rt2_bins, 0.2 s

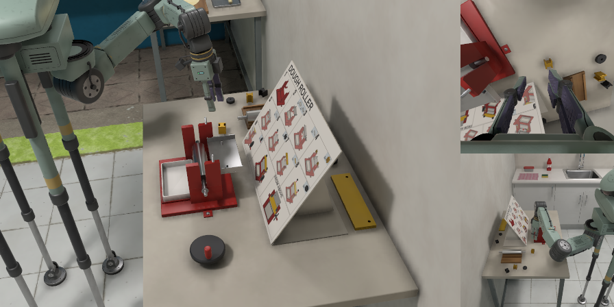R 614 -97 142, 13 0 -99, 36 93 4, 41. Base. Camera 532 -1299 889, 8 78 -62, 99 -14 -5

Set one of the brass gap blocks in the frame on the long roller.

0 139 145 99 126 144 153 168 128 128 128
